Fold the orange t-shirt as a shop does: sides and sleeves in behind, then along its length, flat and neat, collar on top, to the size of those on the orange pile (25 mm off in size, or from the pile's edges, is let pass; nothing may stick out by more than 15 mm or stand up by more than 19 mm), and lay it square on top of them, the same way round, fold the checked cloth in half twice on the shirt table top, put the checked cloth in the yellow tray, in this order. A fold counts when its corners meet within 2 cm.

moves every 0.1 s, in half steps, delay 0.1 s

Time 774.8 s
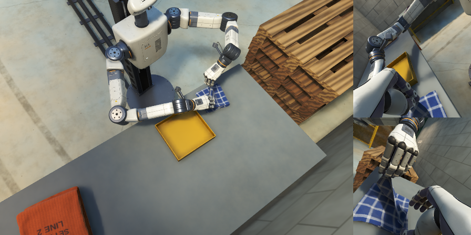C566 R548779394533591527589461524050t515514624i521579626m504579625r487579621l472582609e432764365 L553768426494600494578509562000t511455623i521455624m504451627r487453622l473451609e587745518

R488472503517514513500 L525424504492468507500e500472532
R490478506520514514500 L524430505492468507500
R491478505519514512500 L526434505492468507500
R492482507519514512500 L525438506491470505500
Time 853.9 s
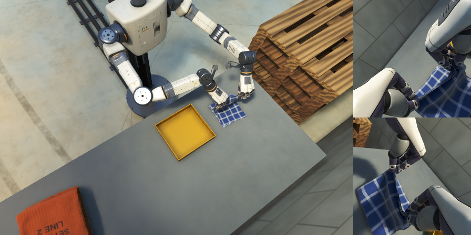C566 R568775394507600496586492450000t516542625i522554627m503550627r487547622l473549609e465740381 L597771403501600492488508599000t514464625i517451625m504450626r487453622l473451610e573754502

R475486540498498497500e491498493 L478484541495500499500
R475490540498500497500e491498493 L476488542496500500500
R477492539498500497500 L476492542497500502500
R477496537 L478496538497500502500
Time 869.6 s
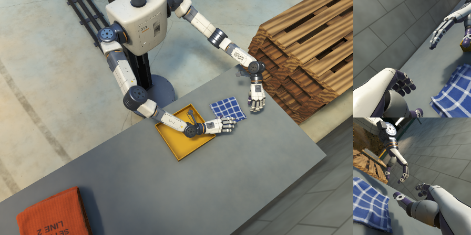C566 R573785360565574513573433513044t572572597i525632608m504632619r485615619l466599604e457728373 L615779390502595468494532595041t515481624i521426625m504426625r487425621l472423609e570755494

Rt493508494i499499501m500502498
Rt500493506i494477517m500477513r500494504l500499501
Rt493478513i490445527m500431514r502457516l502482511
Rt482466512i493422520m501404481r505414498l510440509
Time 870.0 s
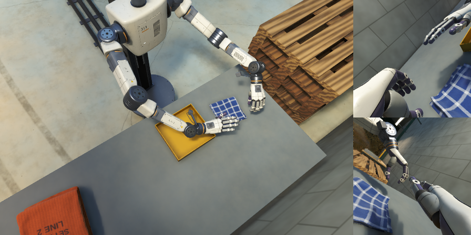C566 R573785360565574513573433513024t561599577i524634607m504642612r483637605l461619590e457728373 L615779390502595468494532595041t515481624i521426625m504426625r487425621l472423609e570755494

Rt469457501i497430507m502423455r507413462l515424481
Rt470465493i501458497m502463454r506445451l512442461
Rt479476494i501483496l508477463
Rt491490496i500496499m501499492l504497484
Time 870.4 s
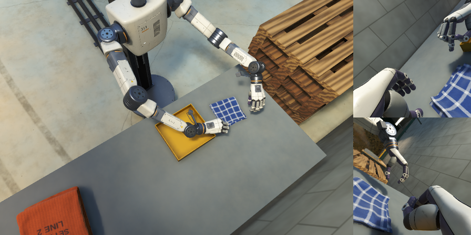C566 R573785360565575513573433513000t533557585i517553626m506545582r490541582l474541579e457728373 L615779390502595468494532595041t515481624i521426625m504426625r487425621l472423609e570755494

Rt497497498i500496499m500500497r500500494l502500494
Rt498498499i500497499r500500495l501500496
R503502501499502503500t498498499i500499500r500501496
R504504500500506507500
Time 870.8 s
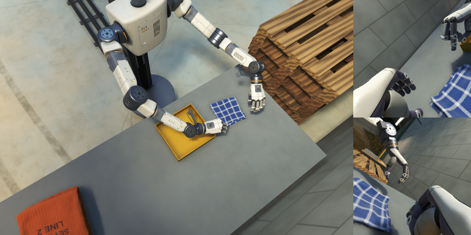C566 R573785360565575513573433513000t523546582i517548625m506544575r490540568l478539561e457728373 L615779390502595468494532595041t515481624i521426625m504426625r487425621l472423609e570755494

R507506500500510512500t499499499i500501500
R509506499499512514500
R509506499500512516500
R509506499500512516500
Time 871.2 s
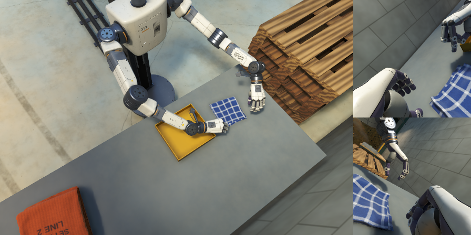C566 R574786360561579509578439509000t521544581i518546624m506544575r490541566l478539560e458726373 L615779390502595468494532595041t515481624i521426625m504426625r487425621l472423609e570755494

R509508499500512516500i500502501
R512506500500514516500
R512508500500514516500
R511506498500512516500
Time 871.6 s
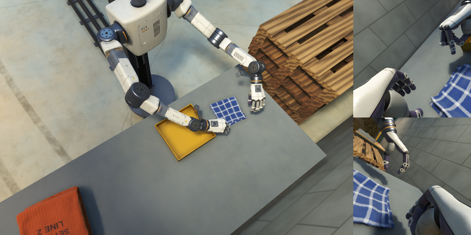C566 R576788360552585504585448501000t521544580i518547624m506544575r490541566l478539560e461722374 L615779390502595468494532595041t515481624i521426625m504426625r487425621l472423609e570755494

R511508498500512516500
R511508498500512516500
R510510501500512516500
R509506499499512517500
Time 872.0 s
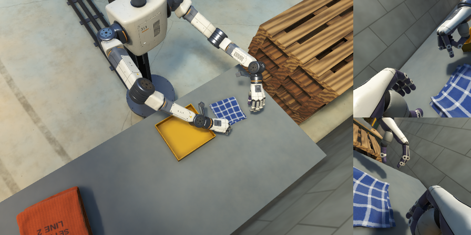C566 R578790360542591501590458494000t521544580i518548625m506544575r490541566l478539560e467717377 L615779390502595468494532595041t515481624i521426625m504426625r487425621l472423609e570755494

R509508499499512514500
R509508499499512514500
R506510499501510513500e539484530
R507510500500508512500e524496521
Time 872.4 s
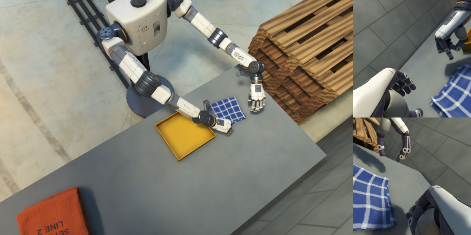C566 R579792359532595498594468486000t521544580i518548625m506544575r490541566l478539560e475711383 L615779390502595468494532595041t515481624i521426625m504426625r487425621l472423609e570755494

R504510500499508510500e514502512
R504510500501508509500e513506511
R504510500501508509500e513508511
R505512501501508509500e512512512 Le500500500
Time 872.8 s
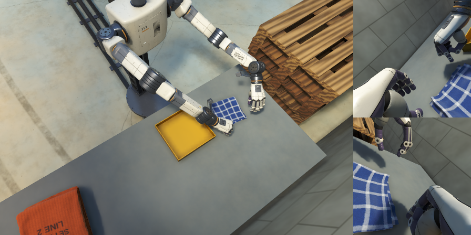C566 R580794359525597496595474481000t521544580i518548625m506544575r490541566l478539560e479711386 L615779390502595468494532595041t515481624i521426625m504426625r487425621l472423609e570754494

R504514500501506506500
R503514501500504504500
R502510499500504504500
R503510501500504504500e506510506 Le502500499
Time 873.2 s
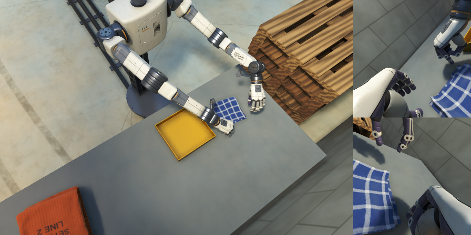C566 R581797359520598496595479477000t521544580i518548625m506544575r490541566l478539560e481713388 L615780390502595468494532595041t515481624i521426625m504426625r487425621l472423609e570754494

R502512499500504504500e502516503
R500514500
R500510500
R500508500500502500500
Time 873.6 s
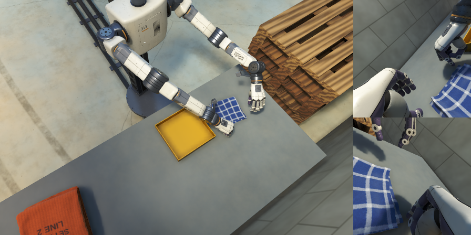C566 R581799359517598495595482474000t521544580i518548625m506544575r490541566l478539560e482715389 L615779390502595468494532595041t515481624i521426625m504426625r487425621l472423609e570754494

hold
hold
hold
R499500505500494500500
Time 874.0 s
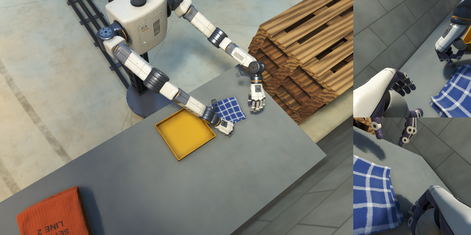C566 R581800359517598495595482474000t521544580i518548625m506544575r490541566l478539560e482716390 L615780390502595468494532595041t515481624i521426625m504426625r487425621l472423609e569754494

R496500509498490501500
R494502510500488500500
R495500508499490498500
R495500508501490497500
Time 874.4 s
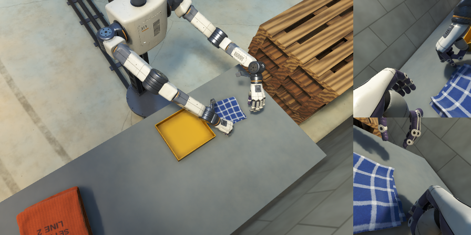C566 R580800361518598496596482479000t521544580i518548625m506544575r490541566l478539560e481717388 L615779390502595468494532595041t515481624i521426625m504426625r487425621l472423609e569754494

R495498508501490497500
R495500508499492498500
R497500506499492498500
R497500506502492499500
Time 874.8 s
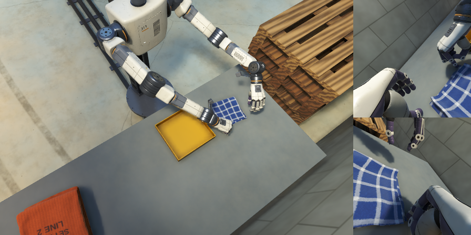C566 R579800362519598497597480485000t521544580i518548625m506544575r490541566l478539560e478718385 L615779389502595468494532595041t515481624i521426625m504426625r487425621l472423609e569754494

R496500505502492499500
R497500506
R498500504499496498500
R499500503
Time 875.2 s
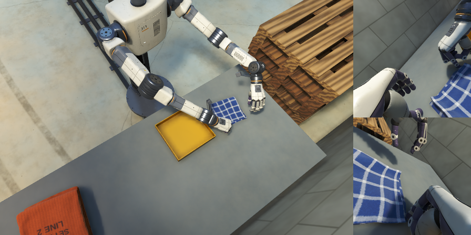C566 R579800364520598498597480490000t521544580i518548625m506544575r490541566l478539560e476719384 L615779389502595468494532595041t515481624i521426625m504426625r487425621l472423609e569754494

hold
hold
Lt500499500i500499500
Lt515492501i500488501m500495502r500499500
Lt539474494i502468497m500479503r499487502l499496500
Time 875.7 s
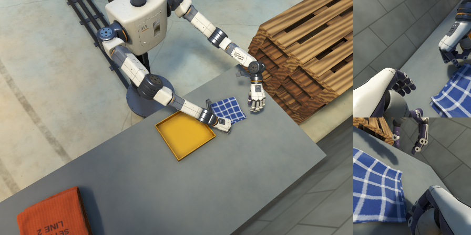C566 R579800364521598498597479491000t521544580i518548625m506544575r490541566l478539560e475719383 L615779390502595468494532595040t515481624i521425625m504426625r487425621l472423609e569754494

Lt551453478i504446483m500445495r498462498l495485497
Lt539438461i505448476m500432479r496444486l491471491
Lt504436454i504465478m501446475r496446476l490463481
Lt492458467i502483486l493470480
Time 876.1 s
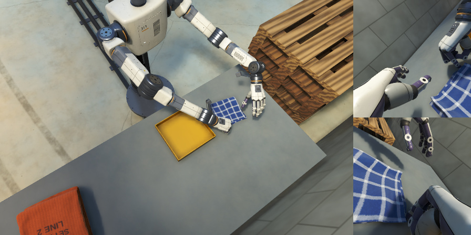C566 R579800364521598498597479491000t521544580i518548625m506544575r490541566l478539560e475719383 L615779390502595468494532595047t573429598i525369608m504364617r484380616l466402604e569754494

Lt487480485i501495495m501495496r499490492l497488491
Lt492496499i501502503m500511509r500502502l499497497
Lt494506510i501514512m500554522r502526516l501510507
Lt489514516i502520516m500598497r505578511l506544515
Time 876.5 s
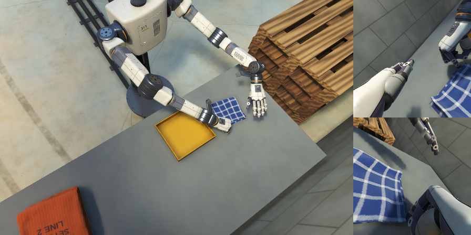C566 R579800364521598498597479491000t521544580i518548625m506544575r490541566l478539560e475719383 L615779390502595468494532595025t558398576i527361602m505357611r483361604l461382591e569754494

Lt482520517i502520514m501595456r507599472l514576492
Lt478517511i502514508m502557442r505574445l515570460
Lt485510504i500510505r503530448l515537451
Lt492505501i500508504r501503476l507506470
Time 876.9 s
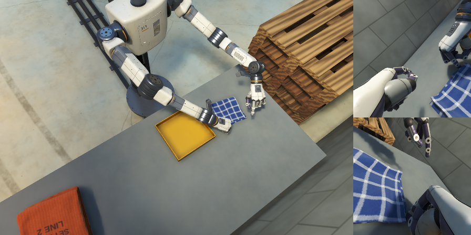C566 R579800364521598498597479491000t521544580i518548625m506544575r490541566l478539560e475719383 L615779390502595468494532595000t537418594i529383618m506460574r490463575l477462574e569754494

Lt499503500m500500493l500500493
Lm500499495r500499495l500499496
L493504500500502500500t500502500l500499497
L486508499500506500500t500501500
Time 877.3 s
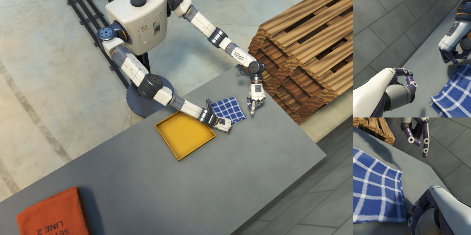C566 R579800364521598498597479491000t521544580i518548625m506544575r490541566l478539560e475719383 L615780390502595468494532595000t533421594i529390622m506460564r490463561l478463556e569754494

L474514499500510500500t499500500
L466518497500512500500
L456526496503514501500
L449530496503516501500
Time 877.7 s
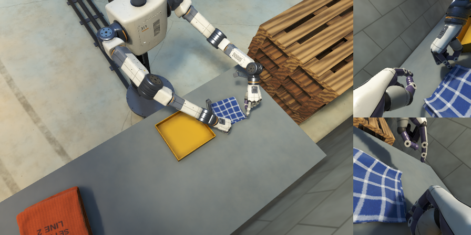C566 R579800364521598498597479491000t521544580i518548625m506544575r490541566l478539560e475719383 L609783389500595468501532595000t533422594i529390622m506459564r490463559l478462554e568756495

L444530496502518499500
L444530496502518499500
L446530495501520502500
L446532495501518502500
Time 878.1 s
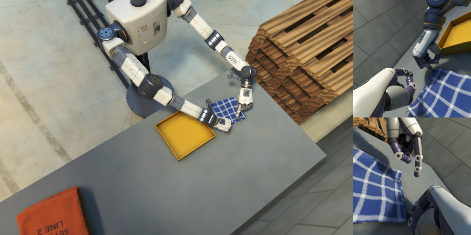C566 R579800364521598498597479491000t521544580i518548625m506544575r490541566l478539560e475719383 L598789388497595470513530594000t532422594i529390622m506459564r490463559l478462554e566760495

L447534492503516501500
L452534489502516499500
L459534485500512500500
L472532484501506502500
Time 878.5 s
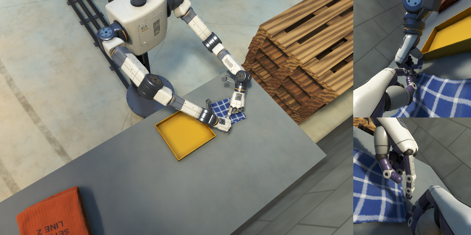C566 R579800364521598498597479491000t521544580i518548625m506544575r490541566l478539560e475719383 L588796386493596471524530593000t532422594i529390622m506459564r490463559l478462554e563763494

L482526485
L490518487500502500500
L497510495
hold
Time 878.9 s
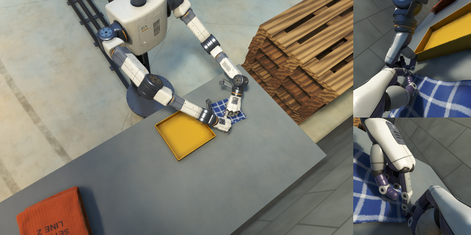C566 R579800364521598498597479491000t521544580i518548625m506544575r490541566l478539560e475719383 L584801384492596472526529592000t532422594i529390622m506459564r490463559l478462554e560765491

L500500500
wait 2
L499500498502500499500
R497500499501498497500 L501498497505500497500
R497500499501496497500 L501498497508500498500
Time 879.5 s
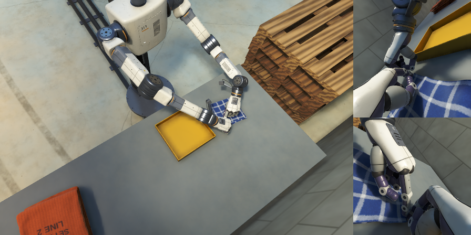C566 R579800364521598498597479491000t521544580i518548625m506544575r490541566l478539560e475719383 L584801383492596472526529592000t532422594i529390622m506459564r490463559l478462554e560764491

R496500500500496496500 L498500497508500498500
R498500501500496496500 L498504497508500498500
R498502501500496496500 L499502498508500498500
R499502503501496497500 L499502498508500498500
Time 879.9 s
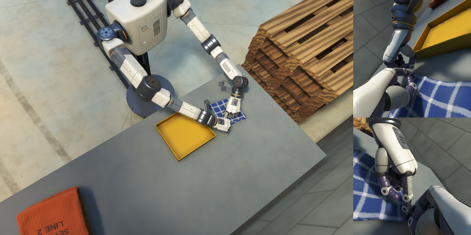C566 R578800364524597498597476494000t521544580i518548625m506544575r490541566l478539560e473721382 L584801383494597478526523594000t532422594i529390622m506459564r490463559l478462554e560763489

R499500503501498497500 L499504498506500499500
R498500501501498497500 L500506500
L500504500
L500504500
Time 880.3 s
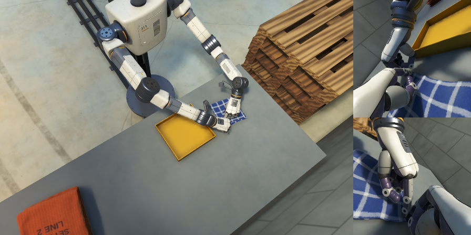C566 R578800364526597499597474496000t521544580i518548625m506544575r490541566l478539560e471723381 L584802383495598481526519594000t532422594i529390622m506459564r490463559l478462554e560761487

L500504500
L500506500
hold
L500504500
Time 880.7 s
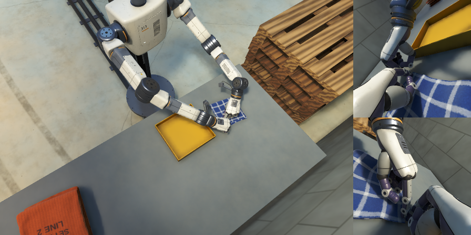C566 R578800364526597499597474496000t521544580i518548625m506544575r490541566l478539560e471723381 L584803383495598481526519594000t532422594i529390622m506459564r490463559l478462554e560762487

L500504500
hold
L500502500
L500502500i499501500
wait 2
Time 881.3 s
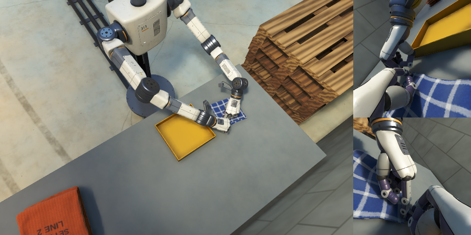C566 R578800364526597499597474496000t521544580i518548625m506544575r490541566l478539560e471723381 L584803383495598481526520594000t532422594i529390621m506459564r490463559l478462554e560762487

L500502500
hold
L500504500
Li500501500
L500500500
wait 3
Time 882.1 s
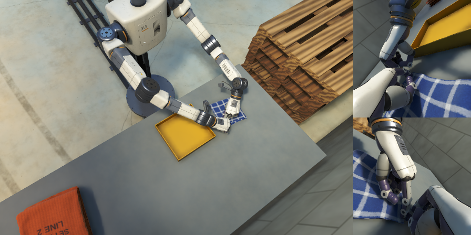C566 R578800364526597499597474496000t521544580i518548625m506544575r490541566l478539560e471723381 L584803383495598481526520594000t532422594i529390621m506459564r490463559l478462554e560762487

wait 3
R499494498499498498500
R500486496501496497500 Li500502501
R496478493500496493500
R493472492500494488500
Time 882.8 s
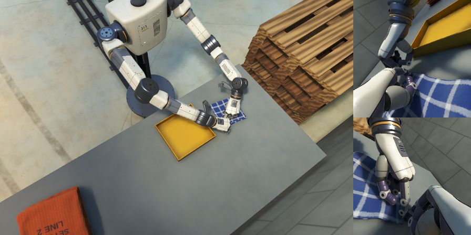C566 R578798364527596500596473497000t521544580i518548625m506544575r490541566l478539560e470723380 L584803383495598481526520594000t532422594i529390621m506459564r490463559l478462554e560762487

R488466491500490484500
R483466491502488480500
R479470492503488477500
R479474492502490476500
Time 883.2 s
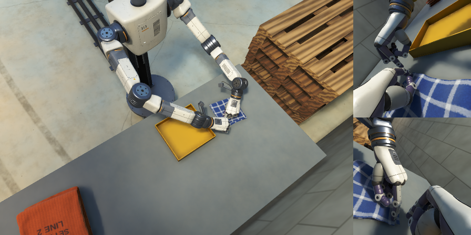C566 R576791362538592502592462504000t521544580i518548625m506544575r490541566l478539560e462726375 L584803383495598481526520594000t532422594i529390621m506459564r490463559l478462554e560762487

R479476492502490476500
R477478493502490476500
R475480494503490477500
R477482493503490477500
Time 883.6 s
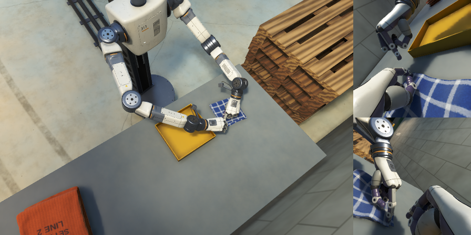C566 R572786361553585506584447509000t521544580i518548625m506544575r490541566l478539560e451737372 L584803383495598481526520594000t532422594i529390621m506459564r490463559l478462554e560762487

R481484495504490479500
R484488496503492482500
R488492495501496486500
R491494496501496490500
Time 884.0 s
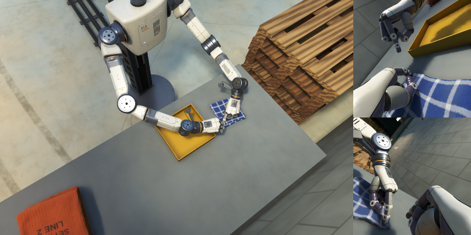C566 R568782360563577511576436513000t521544580i518548625m506544575r490541566l478539560e445746373 L584803383495598481526520594000t532422594i529390621m506459564r490463559l478462554e560762487

R495496499501498495500
hold
hold
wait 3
R503502501
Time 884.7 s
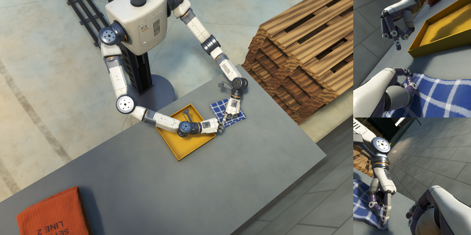C566 R567782360566574512573433513000t521544580i518548625m506544575r490541566l478539560e443748374 L584803383495598481526520594000t532422594i529390621m506459564r490463559l478462554e560762487

Li499501501
hold
hold
L500496500
L500490500i500501500
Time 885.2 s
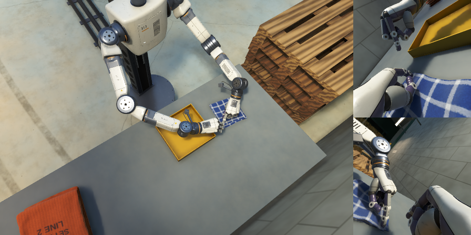C566 R568782360566574512573433513000t521544580i518548625m506544575r490541566l478539560e444748374 L584803383495598481526520594000t532422594i528390622m506459564r490463559l478462554e560762487

L501482502
L502474503i501500500
L504466507
L506460510i500499500
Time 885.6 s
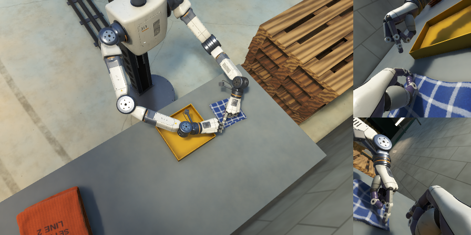C566 R568782360566574512573433513000t521544580i518548625m506544575r490541566l478539560e444748374 L584800383495598481526519594000t532422594i528391622m506459564r490463559l478462554e561761488

L508458514
L506462515
L506468515
L505472513
